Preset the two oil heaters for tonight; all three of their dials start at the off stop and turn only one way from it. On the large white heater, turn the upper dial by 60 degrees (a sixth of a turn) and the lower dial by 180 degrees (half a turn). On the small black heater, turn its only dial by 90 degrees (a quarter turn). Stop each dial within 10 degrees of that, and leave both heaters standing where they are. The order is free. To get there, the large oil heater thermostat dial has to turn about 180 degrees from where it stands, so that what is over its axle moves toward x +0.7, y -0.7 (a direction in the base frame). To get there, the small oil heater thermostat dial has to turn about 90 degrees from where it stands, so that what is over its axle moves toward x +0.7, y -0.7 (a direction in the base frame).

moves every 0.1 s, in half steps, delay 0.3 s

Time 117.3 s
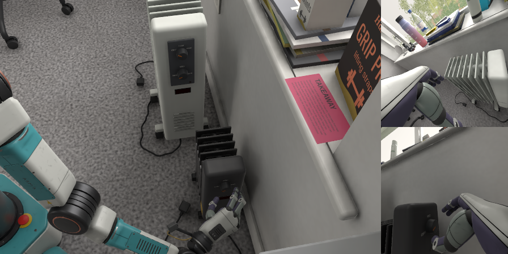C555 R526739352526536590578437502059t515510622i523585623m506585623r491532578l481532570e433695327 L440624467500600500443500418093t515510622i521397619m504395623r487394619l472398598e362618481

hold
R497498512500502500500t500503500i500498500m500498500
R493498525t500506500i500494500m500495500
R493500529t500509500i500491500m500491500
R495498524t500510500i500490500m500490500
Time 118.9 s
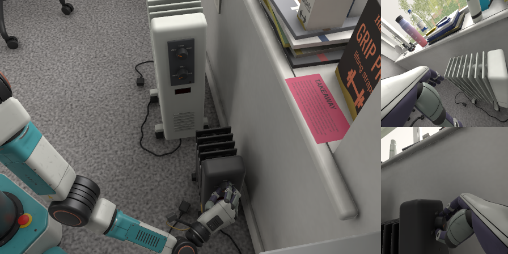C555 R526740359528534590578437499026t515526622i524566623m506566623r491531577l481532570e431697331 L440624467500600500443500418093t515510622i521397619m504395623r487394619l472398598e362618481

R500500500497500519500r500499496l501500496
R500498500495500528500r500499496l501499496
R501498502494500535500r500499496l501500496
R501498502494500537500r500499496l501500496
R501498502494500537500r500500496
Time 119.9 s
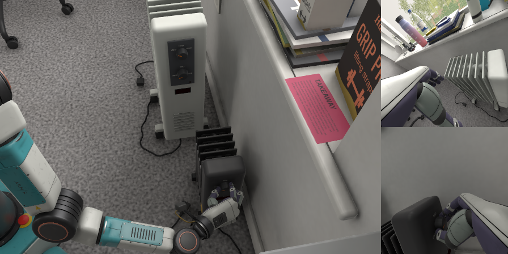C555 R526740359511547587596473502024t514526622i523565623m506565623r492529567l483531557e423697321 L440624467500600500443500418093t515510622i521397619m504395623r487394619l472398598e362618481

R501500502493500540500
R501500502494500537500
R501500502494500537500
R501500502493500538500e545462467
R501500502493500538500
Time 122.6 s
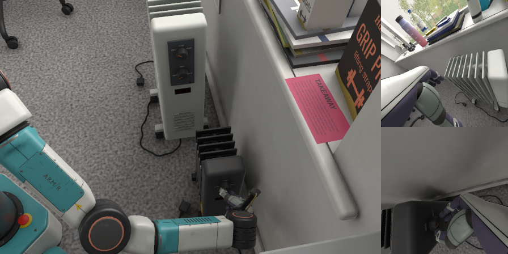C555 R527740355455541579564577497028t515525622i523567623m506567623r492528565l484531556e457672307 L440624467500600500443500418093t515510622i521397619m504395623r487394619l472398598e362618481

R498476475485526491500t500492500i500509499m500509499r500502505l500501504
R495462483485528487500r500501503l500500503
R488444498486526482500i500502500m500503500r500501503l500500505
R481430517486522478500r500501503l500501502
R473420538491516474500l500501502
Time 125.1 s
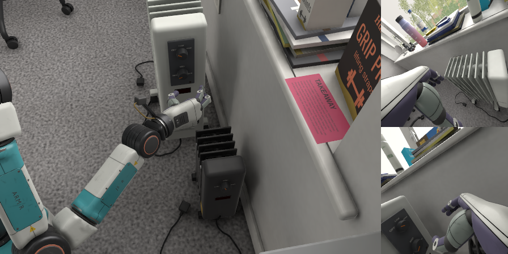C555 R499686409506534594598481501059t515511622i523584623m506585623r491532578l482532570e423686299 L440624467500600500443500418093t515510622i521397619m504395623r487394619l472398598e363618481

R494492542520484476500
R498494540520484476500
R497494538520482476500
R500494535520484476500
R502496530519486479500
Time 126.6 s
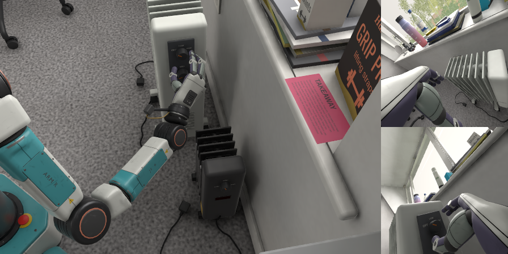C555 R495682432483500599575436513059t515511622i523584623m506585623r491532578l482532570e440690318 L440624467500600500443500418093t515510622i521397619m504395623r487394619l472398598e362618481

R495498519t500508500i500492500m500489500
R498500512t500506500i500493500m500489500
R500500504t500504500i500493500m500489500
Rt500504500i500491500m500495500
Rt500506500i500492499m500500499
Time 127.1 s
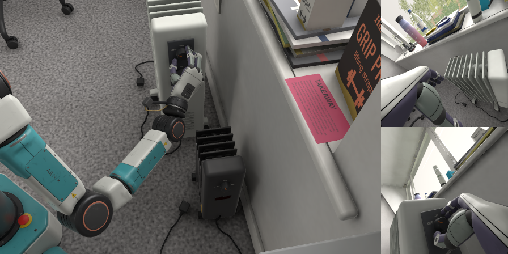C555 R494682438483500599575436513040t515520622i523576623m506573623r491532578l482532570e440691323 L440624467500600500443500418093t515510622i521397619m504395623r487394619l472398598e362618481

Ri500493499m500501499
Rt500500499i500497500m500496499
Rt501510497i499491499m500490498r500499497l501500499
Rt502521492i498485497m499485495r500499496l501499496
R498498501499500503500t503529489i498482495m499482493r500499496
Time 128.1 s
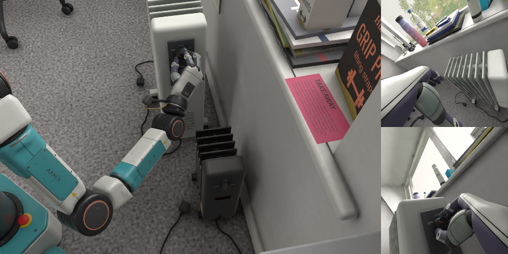C555 R494681439483500599578439513023t514527622i525564623m506565623r492531574l483531566e439692323 L440624467500600500443500418093t515510622i521397619m504395623r487394619l472398598e362618481

R497500499488500573500r500499496l500500496
R497498499488500573500t505527489r500499496
R498498501488500568500r500500496l500501498
R498498501490498552500
R496498500493498534500t505525490r500500497
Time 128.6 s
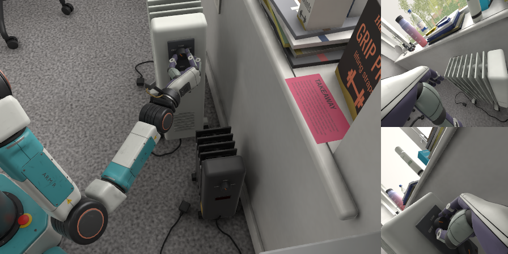C555 R494682439483500599598492517023t514528621i525564623m507566623r492529569l483530559e437691318 L440624467500600500443500418093t515510622i521397619m504395623r487394619l472398598e362618481

R496498500496500517500
hold
Rt504524491m499484494r500500498
hold
Rt502518494i497488497m499488496
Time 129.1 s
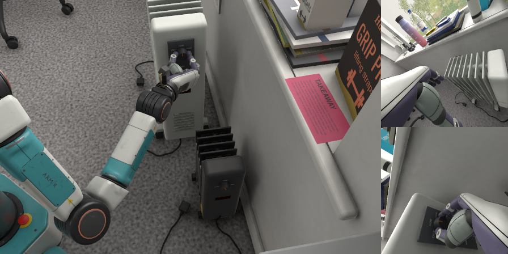C555 R494682439483500599593535515023t516528621i525565623m507566623r492529565l483531557e439690318 L440624467500600500443500418093t515510622i521397619m504395623r487394619l472398598e362618481

R499496498t501506498i499496499m499496498r500500499
R499496494t500499500i501500500m500500499r500500501
R500498489i501500500m500501500
R502498484t500499500i499500500
R503498477t500499500i499500500m500500499
R505498472t500497500i499503500m500502500r500500499
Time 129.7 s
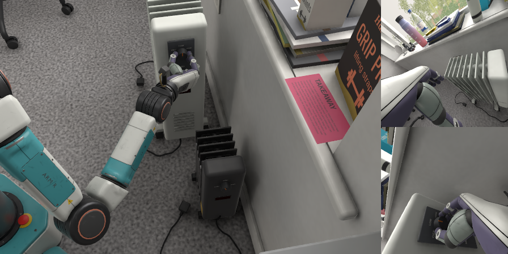C555 R494682438483500599592535516026t516527621i526567623m507568623r492529565l483531557e439690318 L440624467500600500443500418093t515510622i521397619m504395623r487394619l472398598e362618481

R506498469t500494500i500507499m500506499r500500503l500499504
R506500469501500497500t499491501i499510500m500508500r500500505l500500504
R505506476503500486500t499490501i499511500m500510500r499502509l500500508
R503510488506500473500t499489500i499510500m500510500l500500505
R503522501506500469500i499507500m499508500r500501503l500500506
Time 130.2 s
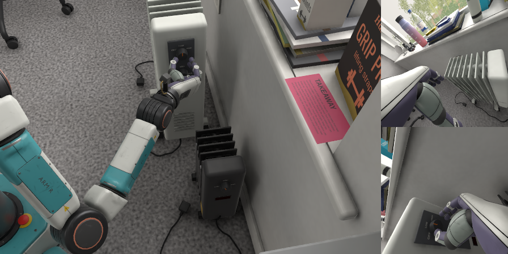C555 R495682431483500599593534516035t516522621i525572623m507572623r492528567l483531559e440687311 L440624467500600500443500418093t515510622i521397619m504395623r487394619l472398598e362618481

R501532508506500465500t500496500r500501503l500500505
R500540511507500462500t500499500r500501503
R500542509508500464500
R499544507506500465500l500501502
R497542503506500465500
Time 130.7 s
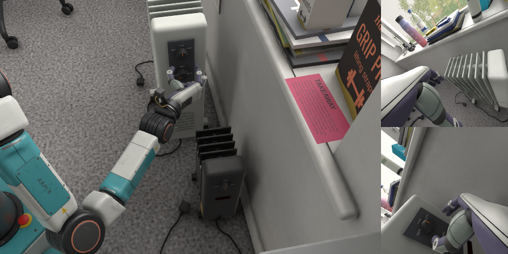C555 R496688430483500599598508517059t515511622i523584623m506584623r492531576l483531567e438686309 L440624467500600500443500418093t515510622i521397619m504395623r487394619l472398598e362618481

R496538502506500465500
R498532501506500463500l500501501
R498524501506500465500l500501501e498514529
R498520501505500467500
R498512501504500474500
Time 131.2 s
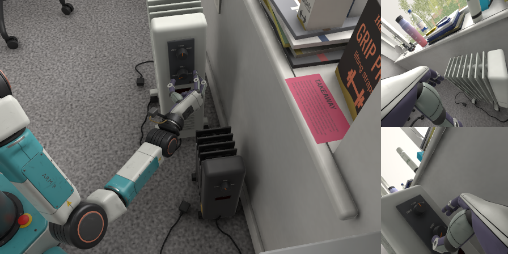C555 R496699432483500599595473516059t515511622i523584623m506585623r492531578l482531569e438689315 L440624467500600500443500418093t515510622i521397619m504395623r487394619l472398598e362618481

R498504501504500483500
hold
hold
hold
hold
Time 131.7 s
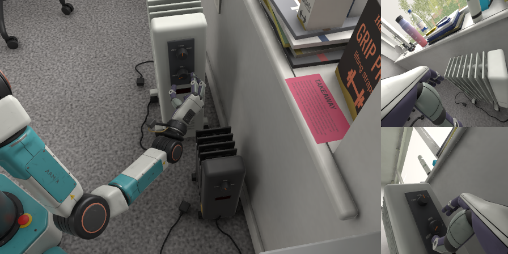C555 R495703432483500599585450515059t515511622i523584623m506585623r492531578l482532570e438692321 L439624467500600500443500418093t515510622i521397619m504395623r487394619l472398598e362618481

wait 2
R501498497
hold
R500498500
hold
R499498503t500501500i500502500m500498500
R497498512t500505500i500498500m500495500
R493498525t500508500i500494500m500491500
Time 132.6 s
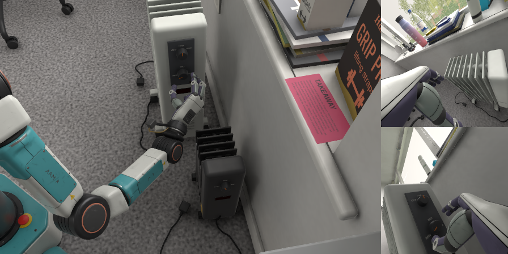C555 R495703432483500599586451515059t515511622i523584623m506585623r492531578l482532570e438691321 L440624467500600500443500418093t515510622i521397619m504395623r487394619l472398598e362618481

R493500529t500511500i500492500m500490500
R494500527501500497500i500493500m500489500
R495498519i500494500m500489500
R498498512500500500500t500503500i500494500m500494500
R500500504t500504500i500492500m500495500
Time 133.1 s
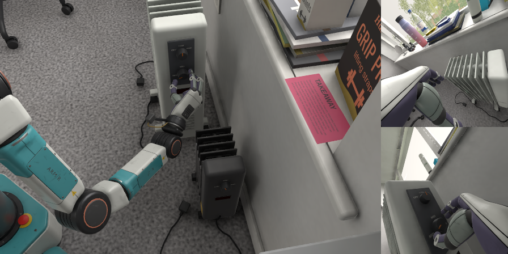C555 R494703437483500599586450515042t515520622i523578623m506574623r492531578l482532570e438693324 L440624467500600500443500418093t515510622i521397619m504395623r487394619l472398598e362618481

Rt500506500i500491500m500500499
Rt500504500i500491499
R498498501t500504499m500495499
Rt501514495i499490498m500488497r500499496l501500498
Rt502521492i498488497m500486495l501499496
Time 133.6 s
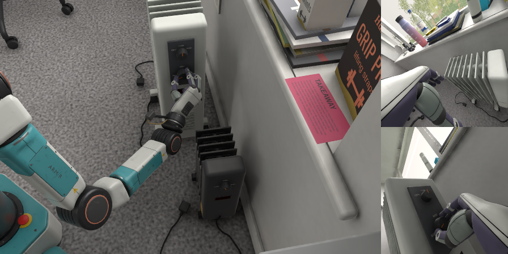C555 R494703439483500599585450515027t515526622i524567623m506568623r492531578l482532570e438693327 L440624467500600500443500418093t515510622i521397619m504395623r487394619l472398598e362618481

Rt503523491i498487496m500486494r500499496
R498500501499500503500t503526490i498486496m499485494r500499496l501499496
R498500501497498512500t503528488i498485496m499483493r500499496l501500496
R497500499494498527500r500499496l501500496
R498500501492500547500r500499496l501500496
R498498501490500561500t503527489i497484496r500499496l501500496
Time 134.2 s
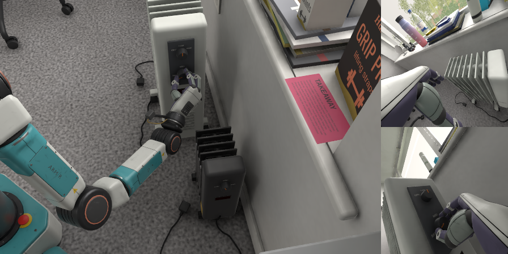C555 R494703439483500599586452515024t515527622i524565623m506566623r492530573l483531564e438693327 L440624467500600500443500418093t515510622i521397619m504395623r487394619l472398598e362618481

R499498498488500568500r500499496
R498498501487500571500r500499496l500500497
R498498501486500569500
R497498499486498569500r500500497
R497500499487498571500
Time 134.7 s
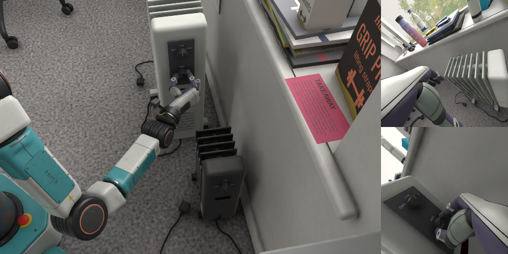C555 R494703439483500599599501517023t515528622i524565623m506566623r492528568l484531558e437692320 L440624467500600500443500418093t515510622i521397619m504395623r487394619l472398598e362618481

R498498501487500571500e533482496
R498498501488500568500r500501498
R498498501488498568500
R498498501486498569500
R498498501486500569500
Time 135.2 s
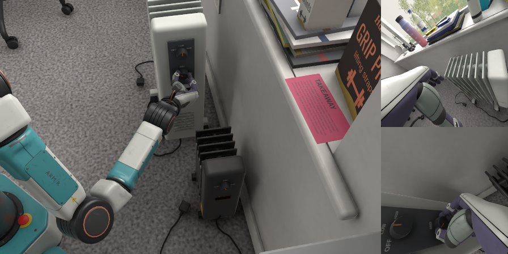C555 R494703439483500599577563513023t516528622i524566623m506566623r492528565l483531556e441689318 L440624467500600500443500418093t515510622i521397619m504395623r487394619l472398598e363618481

R497498499488500568500
R497498499488498568500
R498496501487498571500
R498496501487500571500
R498496501488500568500t500527489m499485494
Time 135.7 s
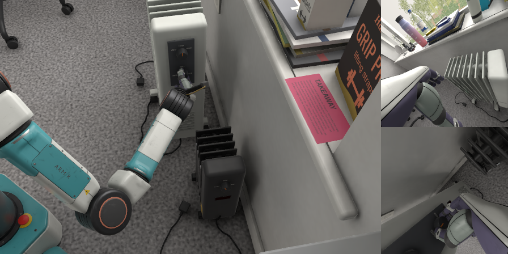C555 R494703439483500599523597504023t517527622i524566623m506566623r492529564l483531556e452683320 L440624467500600500443500418093t515510622i521397619m504395623r487394619l472398598e362618481

R498496501488498568500
R498496501488498568500
R498496501488500568500
R498496501488500568500
R498496501489500566500
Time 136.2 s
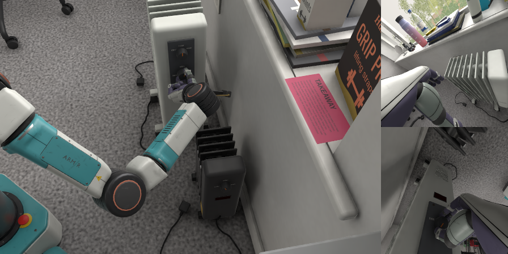C555 R494703439483500598458591492023t517527622i523566623m505565623r492529564l483531556e460680330 L440624467500600500443500418093t515510622i521397619m504395623r487394619l472398598e362618481

R498496501491500550500t499527489
R498496501495500533500
R498496501498500516500
hold
hold
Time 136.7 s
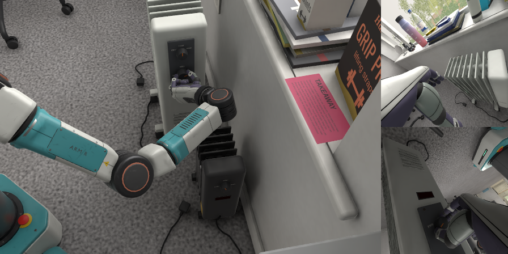C555 R494703439482501598417554485023t517527622i523565623m505565623r492529564l483531556e464679341 L440624467500600500443500418093t515510622i521397619m504395623r487394619l472398598e362618481

Rt498527489
R498496501501500497500
R498496501503500492500
R498496501504500489500
R498496501503500488500
R498496501502500490500
Rt497527489m501486494
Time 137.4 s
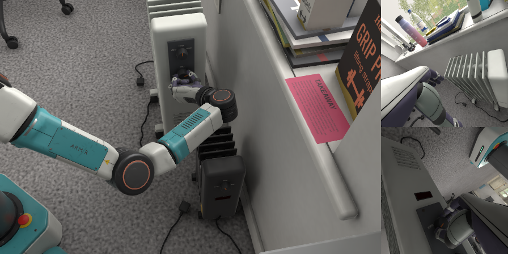C555 R494703439482500598416552485023t517527622i523565623m505565623r492529564l483531556e464679342 L440624467500600500443500418093t515510622i521397619m504395623r487394619l472398598e362618481

hold
hold
hold
hold
R499496498t498518494i499490498m499491497
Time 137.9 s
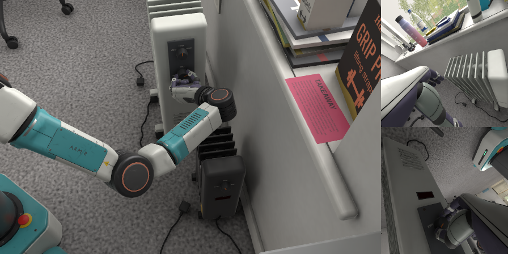C555 R494703439482500598419557485023t516527622i523565623m507565623r492529564l483531556e464679341 L440624467500600500443500418093t515510622i521397619m504395623r487394619l472398598e362618481

R500496496t499504499i500498500m500498500r500500499
R502496488t500499500i500501500m500501500r500500501
R504496483r499500500
R506498478i499501500r500500499
R506500473t500499500m500501500r500500499
R506498469t500497500i500504500m500504500r500500502l500500502
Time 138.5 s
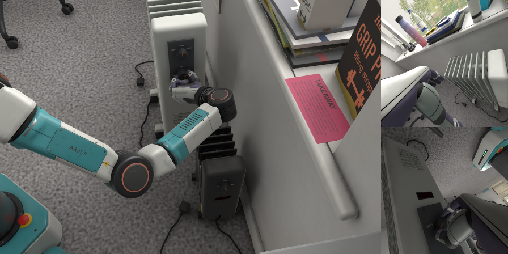C555 R494703438482500598419557485026t516525622i524566623m507566624r492529565l483531556e463679340 L440624467500600500443500418093t515510622i521397619m504395623r487394619l472398598e362618481

R506498465t499494500i500508500m500508500r500500503l500499505
R504498455t499492500i500511500m500510500r499502509l499501507
R499496444t499490500i500511499m499511500l499501510
R493494438t500489500i500510499m499511500r499501506
R485492435t500489500i500510500m500511500r500501504l500501505
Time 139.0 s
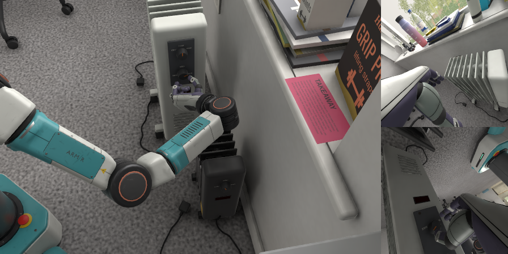C555 R495703431482500598419557486033t516523622i524571624m507571623r492529567l483531558e463679334 L440624467500600500443500418093t515510622i521397619m504395623r487394619l472398598e362618481

R477490438t500491500i500509500m500509500r500501503l500501503
R474490446t500495500
R481492460l500501502
R487496475
R493498490
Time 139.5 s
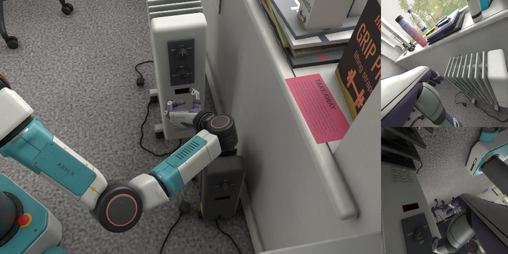C555 R492701414483500598419557486066t515507622i524588623m506588623r492531577l482532568e459677319 L440624467500600500443500418093t515510622i521397619m504395623r487394619l472398598e362618481

hold
hold
hold
hold
hold
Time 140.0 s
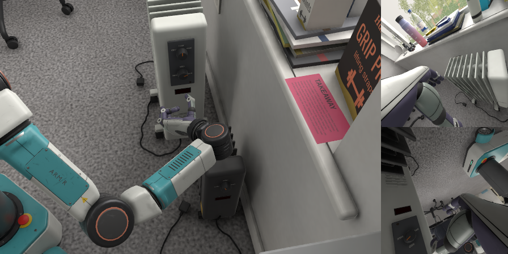C555 R489700408482500598419557486070t515505622i524590623m506590623r491532578l482533570e456676313 L440624467500600500443500418093t515510622i521397619m504395623r487394619l472398598e362618481

hold
hold
hold
hold
hold
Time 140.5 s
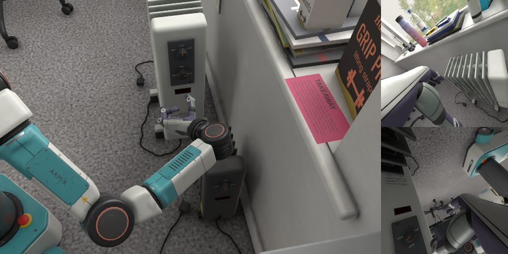C555 R489700408482500598419557486070t515505622i524590623m506590623r491532578l482533570e456676313 L440624467500600500443500418093t515510622i521397619m504395623r487394619l472398598e362618481

hold
hold
hold
hold
hold
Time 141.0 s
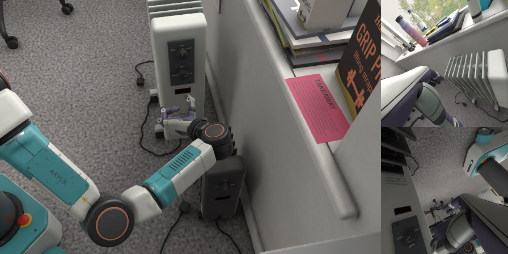C555 R489700408482500598419557486070t515505622i524590623m506590623r491532578l482533570e456676313 L440624467500600500443500418093t515510622i521397619m504395623r487394619l472398598e362618481

done
